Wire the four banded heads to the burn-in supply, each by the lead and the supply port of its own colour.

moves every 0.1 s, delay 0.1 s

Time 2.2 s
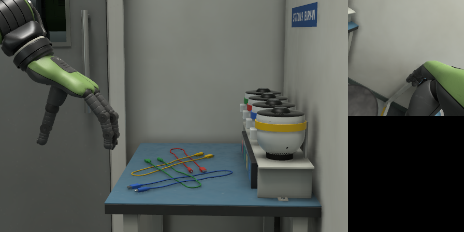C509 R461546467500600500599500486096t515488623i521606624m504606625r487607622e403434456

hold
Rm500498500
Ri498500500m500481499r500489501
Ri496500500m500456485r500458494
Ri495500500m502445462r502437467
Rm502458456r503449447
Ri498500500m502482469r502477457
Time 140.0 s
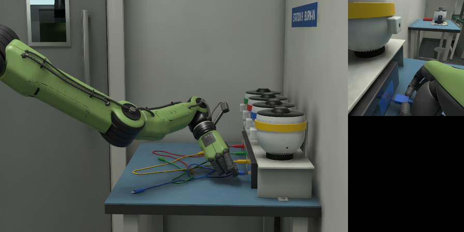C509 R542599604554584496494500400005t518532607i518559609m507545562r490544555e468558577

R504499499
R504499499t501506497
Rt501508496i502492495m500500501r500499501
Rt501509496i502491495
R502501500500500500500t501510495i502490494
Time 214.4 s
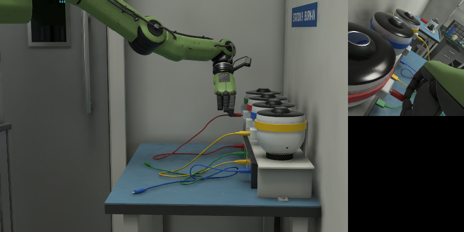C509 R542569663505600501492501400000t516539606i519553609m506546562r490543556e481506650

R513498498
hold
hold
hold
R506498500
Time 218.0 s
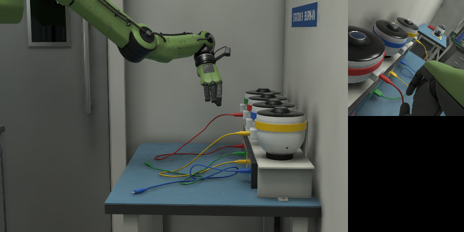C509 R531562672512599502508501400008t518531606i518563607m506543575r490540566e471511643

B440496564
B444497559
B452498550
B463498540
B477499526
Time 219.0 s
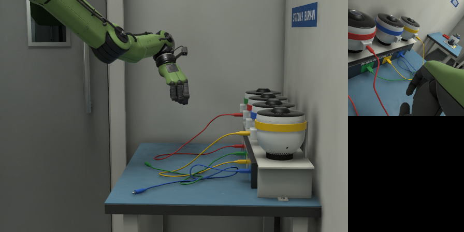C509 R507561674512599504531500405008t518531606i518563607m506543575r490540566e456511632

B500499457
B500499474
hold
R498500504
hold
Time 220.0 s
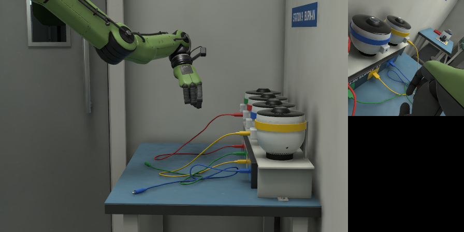C509 R516561655512599503519501402008t518531606i518563607m506543575r490540566e460511620

hold
R497505499500493500500 B500500500
R494510499500486500500
R488515498499478501500
R484517497499472501500
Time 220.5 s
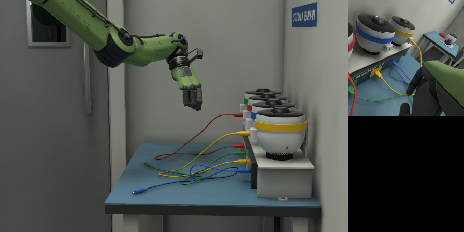C509 R515563654512599504529501404008t518531606i518563607m506543575r490540566e459514616

R480518495498469502500
R478517494498469502500
R478517494498469502500
R479518494498469502500
R480519494498469502500
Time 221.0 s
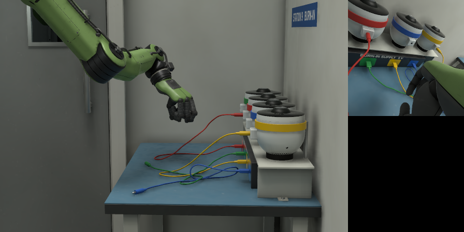C509 R504573651506600505575499434008t518531606i518563607m506543575r490540566e454522597

R481519493498469502500
R481520493498469501500
R481521493499469501500
R481521492499469501500
R482521492499470501500
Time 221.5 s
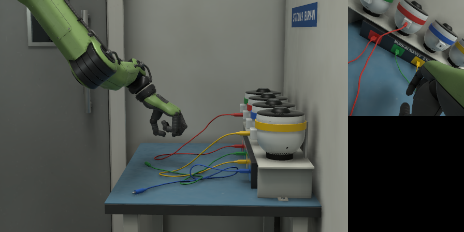C509 R494583647501600503599499487008t518531606i518563607m506543575r490540566e451523577

R483519493500473500500
R485517493500476500500
R487514494500481500500
R490511496501486500500
R494507498501492500500
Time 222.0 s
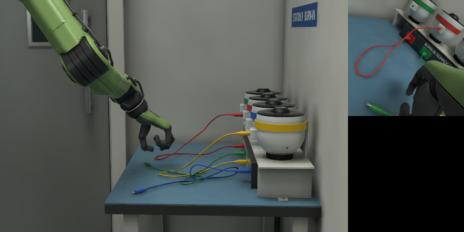C509 R486592643500600502594500534008t518531606i518563607m506543575r490540566e449520564

hold
hold
R499500500
R499501500
R497508503505501502500
R495515506509501504500
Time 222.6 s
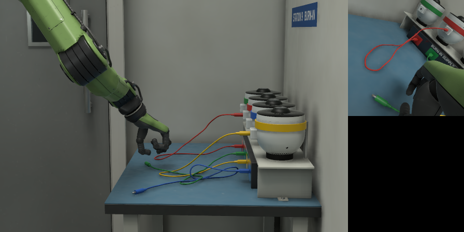C509 R484594642499600502591500540008t518531606i518563607m506543575r490540566e448520562

R494518507509499504500
R494518506506497503500
R497515504503497501500
R498512503502497501500
R500508502
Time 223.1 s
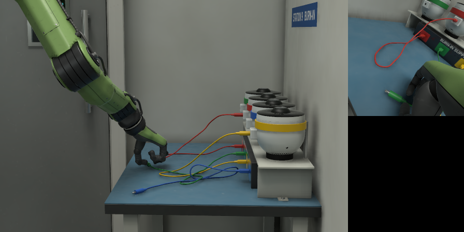C509 R481603646493599514590500543008t518531606i518563607m506543575r490540566e444523564

R500505500
hold
R501502500500500500500
Rt500503499i500497499m500500498r500500499
Rt501507497i501493497m500500497r500500497
Rt501511496i502490496m500500497
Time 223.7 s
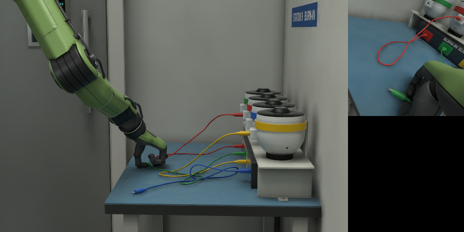C509 R481605646493599515590500544007t518532605i518563607m506543574r490540566e443524564

R501498500t501509497i502491497m500500497r500500497
R500494500500501500500t501507498i501494498m500500497r500500497
R500490500499502500500t500503500i500497500m500500497
R500487500498502499500t500500501i500499501m500500497r500500497
R500483500497502499500t500501500i500498500m500500497r500500497
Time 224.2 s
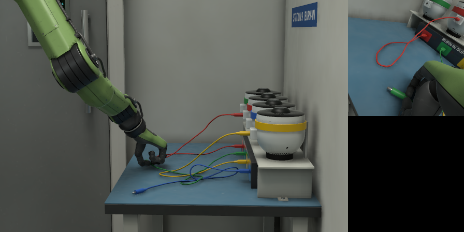C509 R481603646493599515590500543000t518540604i519556605m506543569r490540561e443524564

R500481500497503499500t500503499i500497499m500500497
R500482500496503498500m500500497r500501497
R499484500495502498500
R499487500496502498500m500501498
R500491501497501499500r500501499
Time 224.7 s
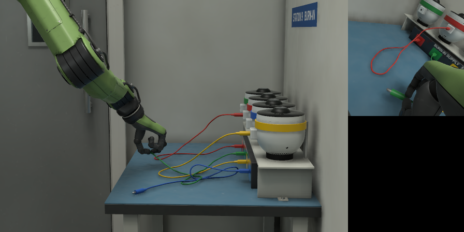C509 R482594646496600508592500539000t518539605i519556606m506543564r490541557e447521563

R500495501m500501499r500502499
Rm500501499
hold
hold
R495491505502506501500t501505498i501495498
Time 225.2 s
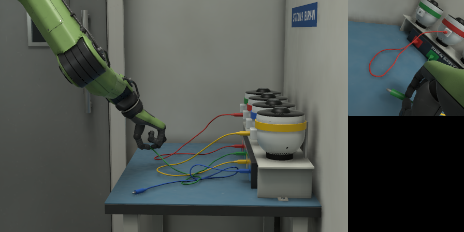C509 R482591646498600506593500538000t518539605i519556606m506545563r490543555e447521563

R490481512505512503500
R484470519509517505500
R480464523511521506500t500506498i501495498
R479467523512520507500
R480476521511517507500t501507496i501493497
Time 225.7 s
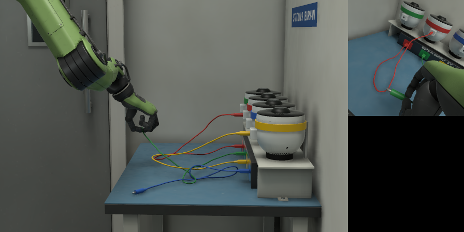C509 R474578655494598521599504511000t518540606i519555607m506545563r490543555e447523566

R482487518509513507500t501506496
R485494515507510506500t501506497i501494497
R490498508505505504500
R496499503
R499500500500500500500
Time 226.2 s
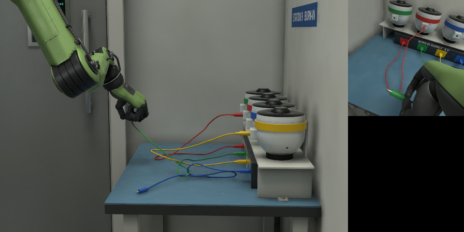C509 R466572662489593536599514494000t518540606i519555607m506545563r490543555e441528572

R500500500
hold
B500500499
B500500490
B500500474
